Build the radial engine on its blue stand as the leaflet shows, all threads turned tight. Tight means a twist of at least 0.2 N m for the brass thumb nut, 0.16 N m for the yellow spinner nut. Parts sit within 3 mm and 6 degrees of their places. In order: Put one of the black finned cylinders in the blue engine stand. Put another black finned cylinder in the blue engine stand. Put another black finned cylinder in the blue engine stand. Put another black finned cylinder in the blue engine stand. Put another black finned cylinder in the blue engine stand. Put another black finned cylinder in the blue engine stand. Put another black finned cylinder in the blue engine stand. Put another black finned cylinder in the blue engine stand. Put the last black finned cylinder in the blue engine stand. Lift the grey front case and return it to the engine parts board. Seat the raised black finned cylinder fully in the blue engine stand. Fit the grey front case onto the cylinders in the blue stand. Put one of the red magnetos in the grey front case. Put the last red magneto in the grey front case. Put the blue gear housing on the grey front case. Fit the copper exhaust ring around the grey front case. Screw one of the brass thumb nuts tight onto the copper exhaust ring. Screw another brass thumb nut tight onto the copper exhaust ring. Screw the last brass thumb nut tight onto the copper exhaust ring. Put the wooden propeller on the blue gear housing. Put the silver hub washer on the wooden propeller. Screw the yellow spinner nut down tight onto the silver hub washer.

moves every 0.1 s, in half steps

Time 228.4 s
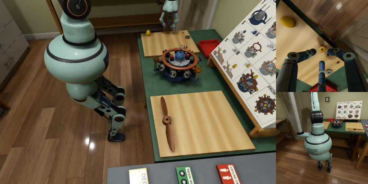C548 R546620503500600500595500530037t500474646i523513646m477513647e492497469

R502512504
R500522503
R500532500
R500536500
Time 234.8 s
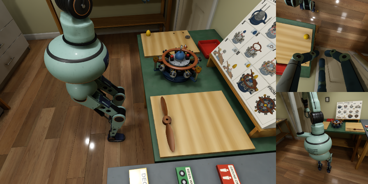C548 R510586520506600505526494596018t500483647i514508646m485508646e462475464

R532476394508500488500
R532492391508500488500
R532500391508500488500
R532500394507500487500
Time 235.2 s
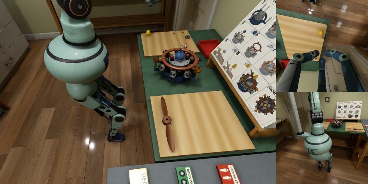C548 R517584496515598512525485596018t500483647i514508646m485508646e454469449

R532500394507498487500
R534502392507498487500
R534502392507500487500
R532502394507500487500
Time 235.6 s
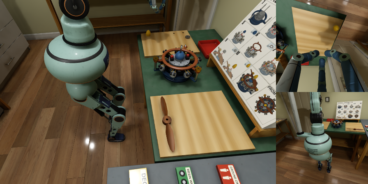C548 R525584473524595518522477595018t500483647i514508646m485508646e447467442

R532500394507500487500
R535500394507500487500
R536502392507500487500
R536502392507500487500
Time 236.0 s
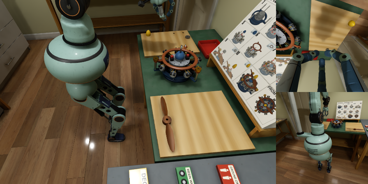C548 R532584449533591523519469593018t500483647i514508646m485508646e447467440

R535502394507500487500
R536502392507500487500
R535502394507500487500
R535500394508500486500
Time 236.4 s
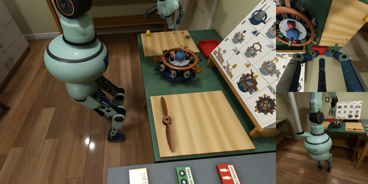C548 R539584426541586529515462591018t500483647i514508646m485508646e455469435

R535500394508500486500
R535500391507500487500
R535502391507500487500
R535502394507500487500
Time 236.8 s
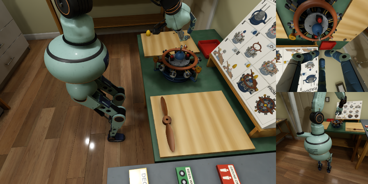C548 R546584405548581534511456589018t500483647i514508646m485508646e465474424

R534500395507500487500
R534500392507502487500
R534502392509502487500
R534502392509500487500
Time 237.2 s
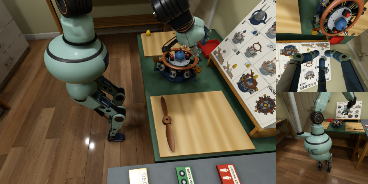C548 R554584378556573539506449586018t500483647i514508646m485508646e473483408

R534502392507500487500
R534506392507500487500
R535524391508500486500
R535544391508502486500
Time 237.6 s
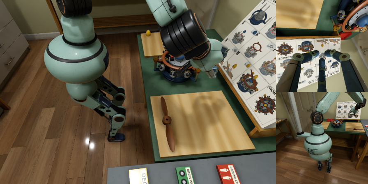C548 R561588355562565544500444583018t500483647i514508646m485508646e479497390

R535562394508502486500
R532576397507502487500
R527580414505502488500
R523574437504502490500
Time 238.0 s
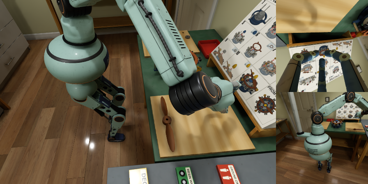C548 R568603334567557547495440580018t500483647i514508646m485508646e484524372

R513554465503502494500
R505536486
R503516497
hold
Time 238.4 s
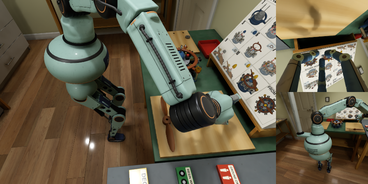C548 R569610331568556547495439579018t500483647i514508646m485508646e484535367

hold
hold
R507504504501500499500
R514510508504498496500
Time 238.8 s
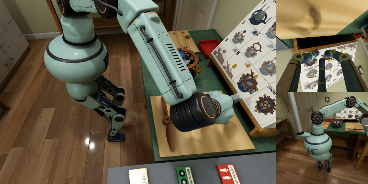C548 R570610332569555548494439579018t500483647i514508646m485508646e485535367

R527518512510496493500
R537524515514494491500
R542526519515494489500
R540524518512496490500
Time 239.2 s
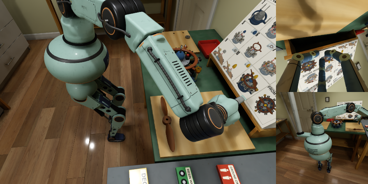C548 R578615336570546555487432572018t500483647i514508646m485508646e487550366

R530520514509498490500
R520514510507498493500
R510506504
hold
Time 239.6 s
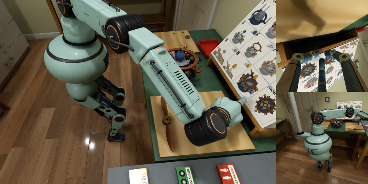C548 R582617337571541558483430570018t500483647i514508646m485508646e488561366

hold
hold
R493490499497500503500
R483478501495502509500
R469458504489502515500
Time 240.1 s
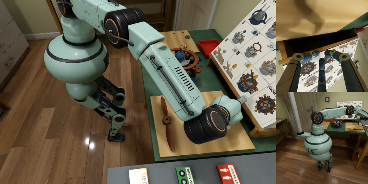C548 R580615337570544557486431571018t500483647i514508646m485508646e488554367

R456440506484502521500
R448428507481504526500
R442424510480506531500
R437424524482508535500
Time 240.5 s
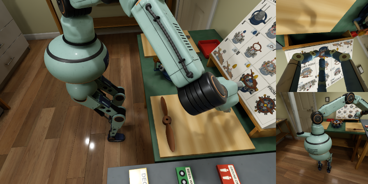C548 R569601338563562548500439579018t500483647i514508646m485508646e486524373

R431424545486514539500
R428432575491524543500
R427440601496532545500t500494500i506503500m494503500
R436456615503536541500t500482500i516509500m484509500
